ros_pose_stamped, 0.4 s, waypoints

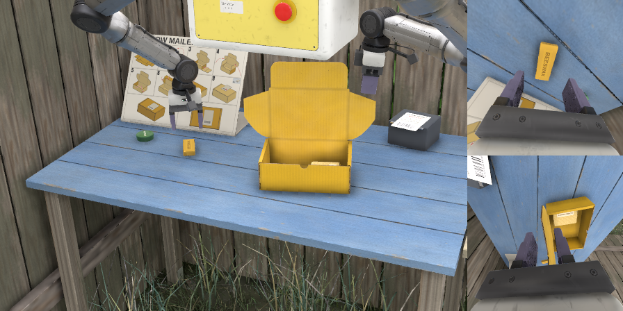R 430 -72 243, -3 10 -99, -95 -31 0, 32. L 344 454 86, 0 0 -100, -54 84 0, 69. Base. Camera -1207 -564 871, 79 44 -44, 47 -88 -5
right_pose: {position: {x: 0.4301, y: -0.0721, z: 0.2427}, orientation: {x: -0.808, y: 0.587, z: 0.043, w: 0.031}}
right_gripper: {position: 0.0323}
left_pose: {position: {x: 0.3444, y: 0.4536, z: 0.0861}, orientation: {x: -0.280, y: 0.960, z: 0.002, w: 0.002}}
left_gripper: {position: 0.0688}
base: {forward: 0.0000, left: 0.0000, turn_left: 0.000}

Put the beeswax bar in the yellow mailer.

right_pose: {position: {x: 0.4298, y: -0.0725, z: 0.2427}, orientation: {x: -0.808, y: 0.587, z: 0.043, w: 0.031}}
left_pose: {position: {x: 0.3460, y: 0.4514, z: 0.0316}, orientation: {x: -0.269, y: 0.963, z: 0.002, w: 0.002}}
left_gripper: {position: 0.0619}
